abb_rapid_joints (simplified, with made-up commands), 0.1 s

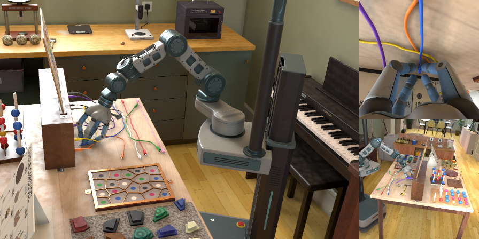R joints 49 -82 38 91 -7 21 -53, 623 214 26, 36 36 -86, -7 93 36, 22, tips 0 -21 158, 21 0 158, 0 21 158, -21 0 157. Torso joints 553. Base. Camera 37 1670 925, 12 -88 -45, -98 -17 7
MoveAbsJ [48.8,-81.9,37.6,90.9,-6.6,21.3,-53.2], v10, fine, tool0;
g_MoveTo 22.5;
Set_thumb [0.0,-20.8,157.8];
Set_index [20.7,0.0,157.8];
Set_middle [0.0,20.6,157.6];
Set_ring [-20.7,0.0,157.5];
Set_torso [552.8];
Set_base [0.0,0.0,0.0];

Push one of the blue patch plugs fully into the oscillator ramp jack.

MoveAbsJ [47.4,-80.2,38.1,89.3,-7.0,23.8,-53.4], v80, fine, tool0;
g_MoveTo 22.9;
Set_thumb [0.0,-20.9,158.1];
Set_index [20.6,0.0,157.9];
Set_middle [0.0,20.5,157.9];
Set_ring [-20.9,0.0,157.5];
